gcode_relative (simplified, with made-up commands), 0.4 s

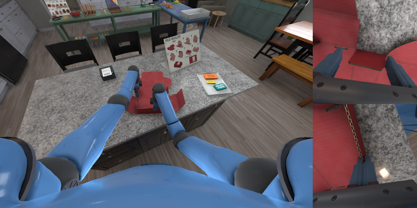R 530 7 1077, 0 10 -100, -100 0 0, 4. L 715 163 1070, 2 0 -100, 100 5 2, 94. Base. Head 0 55. Camera 97 0 1758, 58 0 -82, 0 -100 0

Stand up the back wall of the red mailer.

T1 G91 G1 X0.0 Y0.0 Z0.0 A0.0 B0.0 C0.0 S0.5
T2 G91 G1 X-40.6 Y-2.7 Z26.1
M100 (base) 0.3 0.0 0.0
